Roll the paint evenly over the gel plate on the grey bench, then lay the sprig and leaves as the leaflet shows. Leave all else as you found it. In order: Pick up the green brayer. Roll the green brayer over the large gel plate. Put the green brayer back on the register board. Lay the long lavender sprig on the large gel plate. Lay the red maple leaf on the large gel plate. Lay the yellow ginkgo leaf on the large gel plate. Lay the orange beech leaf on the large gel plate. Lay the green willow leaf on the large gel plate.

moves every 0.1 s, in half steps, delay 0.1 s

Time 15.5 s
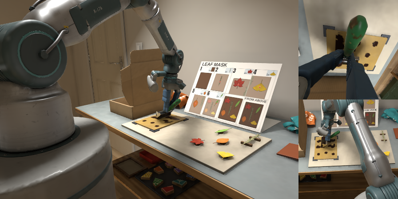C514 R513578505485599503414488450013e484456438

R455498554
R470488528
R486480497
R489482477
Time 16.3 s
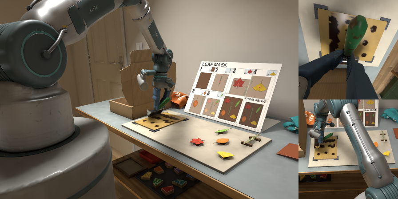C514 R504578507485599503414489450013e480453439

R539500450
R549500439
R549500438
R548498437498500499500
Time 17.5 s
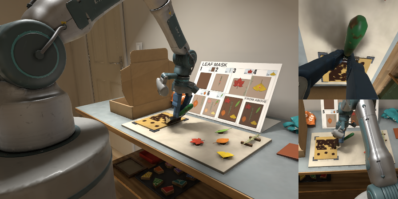C514 R525578481485599503415489449013e493446426

R473480486
R447482476
R430494469
R442508477
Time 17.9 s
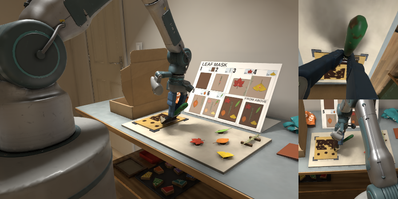C514 R515576476486599503414489449013e487439424

R463514493
R467510521
R459500546
R451500556
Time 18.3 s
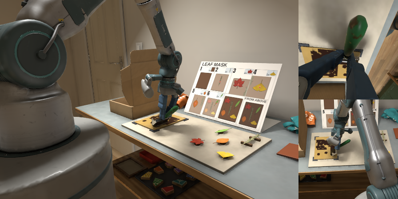C514 R507578480485599503414489450013e483440427

R449500557
R452500556
R452500554
R452500556
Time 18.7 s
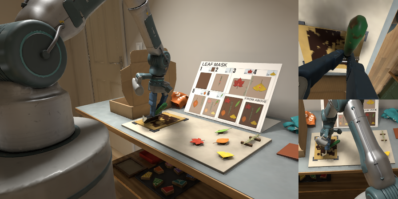C514 R497578493485599503414489450013e477443434

R456498552
R483488529
R511480505
R525492490
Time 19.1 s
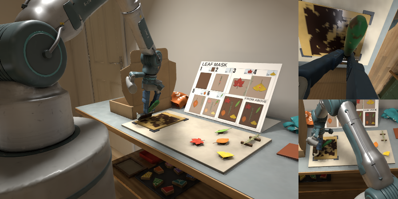C514 R493576500485599502414488449013e474445436

R526510484502500501500
R531512469
R540502451
R546500440
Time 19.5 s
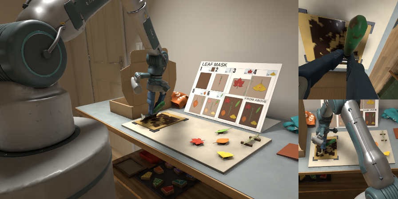C514 R500578493485599503415488449013e479444434

R547500439
R546500440
R545500442
R545500442
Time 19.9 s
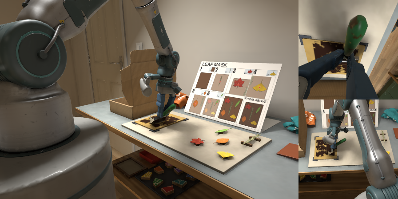C514 R510578481484599504415488449013e485441427

R540498444
R517490466
R487480491
R454482506
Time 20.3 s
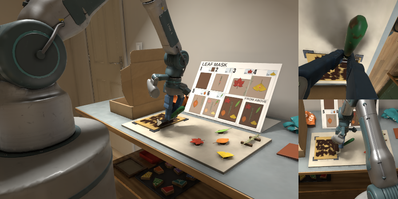C514 R514576474485599503415488449013e487438423

R439494510
R448508510
R465514516
R468510527
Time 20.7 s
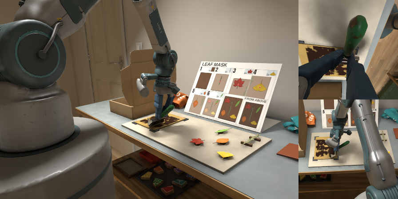C514 R504578476485599503415489449013e482437426

R465502538
R461500545
R461500545
R461500545
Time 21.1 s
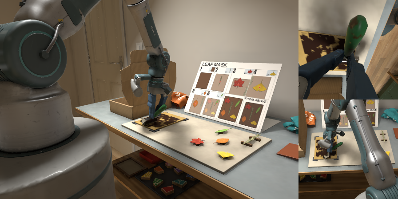C514 R496578486485599503415488449013e477439431

R461500545
R461500545
R467498539
R491488509
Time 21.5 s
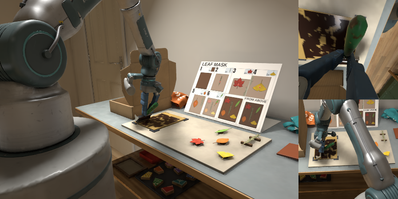C514 R488578496485599503415488449013e472442436

R516480477
R532492460
R533510456
R538514452
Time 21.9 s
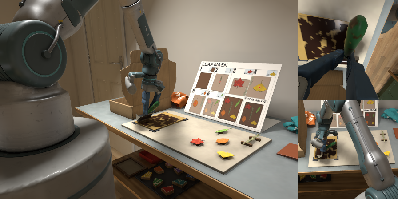C514 R493578489485599503415488449013e475440432

R544502444
R550500438
R547500439
R547500439
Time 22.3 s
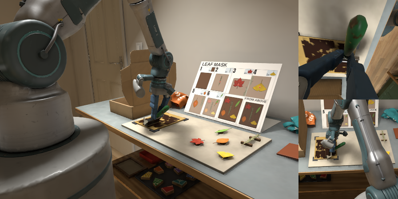C514 R503578477484599504415488449013e482437426

R544500444
R527500464
R507500486
hold
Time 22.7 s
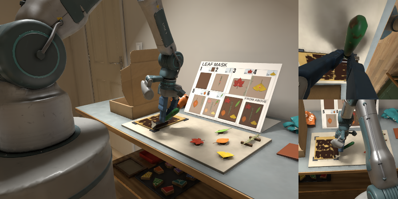C514 R509578469484599503415488449013e486436422

hold
R493488505
R487480513
R484492519
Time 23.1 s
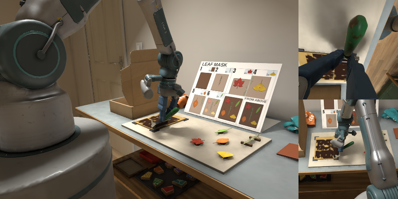C514 R508576471485599503415488449013e485435423

R481510520
R473512531
R463502546
R455500553
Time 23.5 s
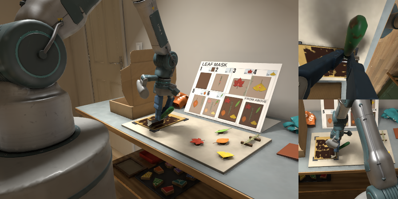C514 R503578478485599503415488449013e482438427

R454500555
R454500555
R455500553
R455500553
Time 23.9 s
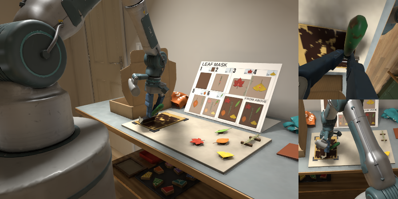C514 R493578490485599503415488449013e475441433

R460498552
R481488533
R509480513
R533484506
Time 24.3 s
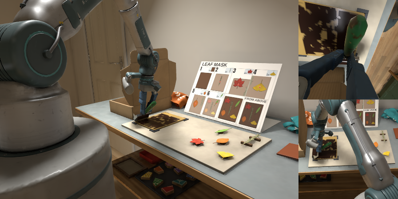C514 R489576498485599502415488449013e472442436

R546494507
R538508504
R525514495
R528508471
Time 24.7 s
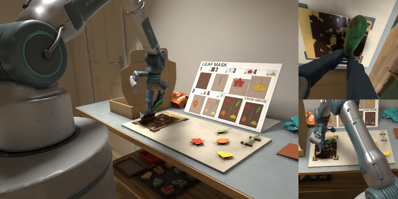C514 R497578498485599502415488449013e477446436

R540500451
R547500443
R548498441
R545498442
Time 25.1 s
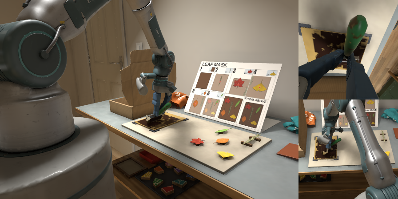C514 R506578487484599503415488449013e483443431

R545500442
R545500442
R542498447
R530488477
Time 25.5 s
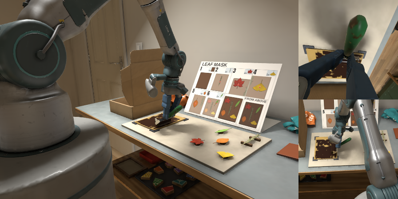C514 R516578475484599503415488449013e489441424

R519480516
R520484557
R527496581
R519508570
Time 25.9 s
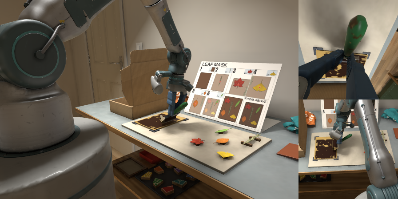C514 R521576486485599502415488449013e490446428

R502514546
R479508537
R465500543
R460498547
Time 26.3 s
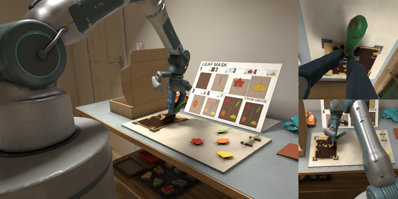C514 R518578496485599503415488449013e488452433

R460498549
R460498547
R460498547
R460498547
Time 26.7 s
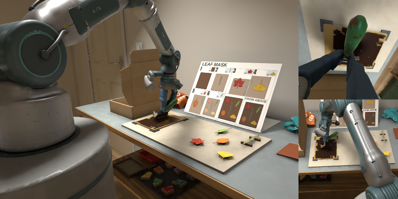C514 R510578506485599502415488449013e483455438

R465496543
R484488528
R508480511
R530482506
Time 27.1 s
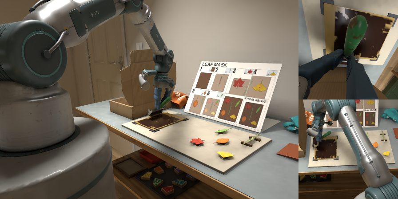C514 R506576513485599502415488449013e480458441

R545494509
R538508506
R524514497
R527508473
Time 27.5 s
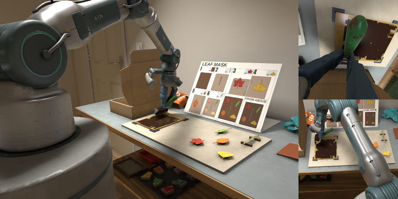C514 R514578515485599503415488449013e484463441

R539500450
R547498439
R547500439
R546500440
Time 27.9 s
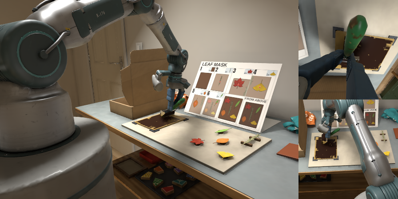C514 R523578503485599503415488449013e490459436

R546498440
R544498439
R541498445
R524500465
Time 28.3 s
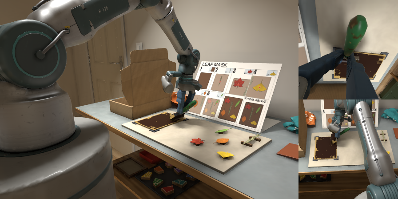C514 R533578491485599504415488449013e496455430

R506500488
R496498498
hold
hold
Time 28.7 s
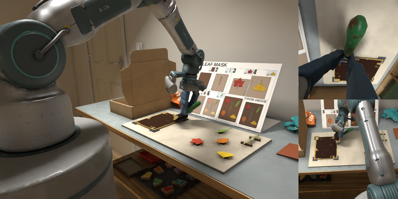C514 R535578489485599503414488450013e497455429

R495490497
R492480494
R488482492
R488494489500502500500
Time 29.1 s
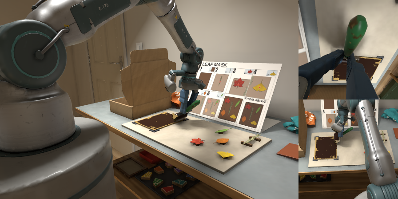C514 R533576488485599503415488449013e495452428

R491508491
R492512498
R480508519
R464500540
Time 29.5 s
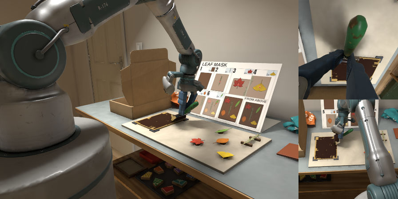C514 R531578489484599503414488450013e495453429

R456500549
R456500549
R458500549
R458500549
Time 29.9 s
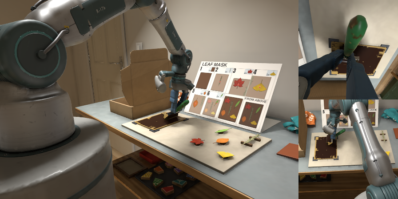C514 R522578500485599503414488450013e489456435

R457498550
R458498549
R458500549
R460498545
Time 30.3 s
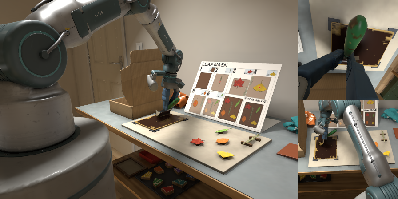C514 R513578511485599503414488450013e484460440

R472488524
R483480503
R486482488
R481494484
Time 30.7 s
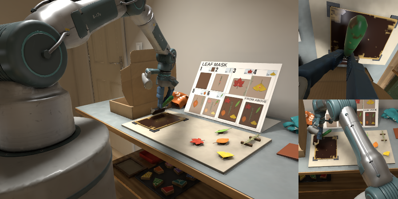C514 R508576514485599503414489450013e481459441

R482508487
R491512491
R512510475
R534502454
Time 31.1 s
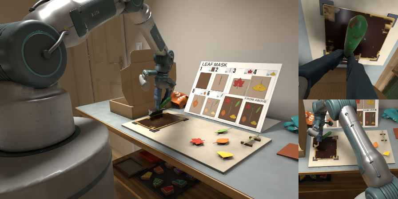C514 R507578511485599503414488450013e481457440

R545500442
R544498442
R543498445
R543498445
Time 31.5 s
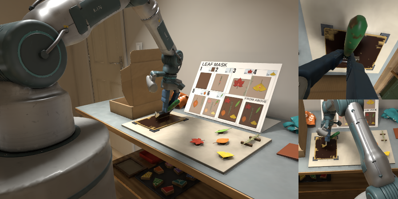C514 R516578499484599503414488450013e487453435

R543498445
R543498445
R541500444
R538498450
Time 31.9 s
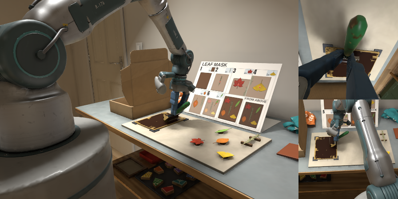C514 R526578487484599504414488450013e493450429

R528488471
R516480499
R517482520
R523494527
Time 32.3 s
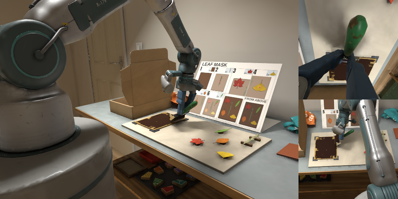C514 R531576486485599503414488450013e495450427

R521508521
R508516515
R485508526
R465500541
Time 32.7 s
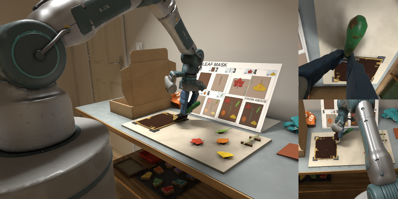C514 R533578491484599503414488450013e496455430

R456500549
R456498549
R458500549
R458500549
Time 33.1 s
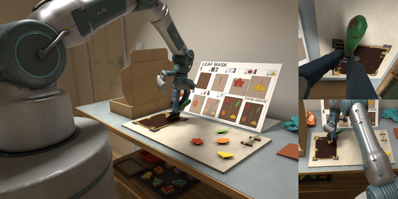C514 R524578502485599503414488450013e490458435

R457498550
R457498550
R456500548
R461500543
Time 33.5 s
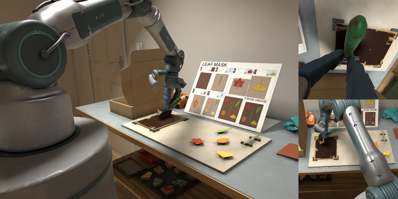C514 R515578513485599503414488450013e485463441

R476498526
hold
R499498497
hold
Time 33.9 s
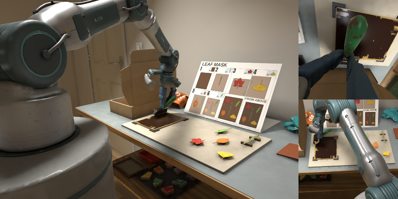C514 R512578517485599503414488450013e483465443

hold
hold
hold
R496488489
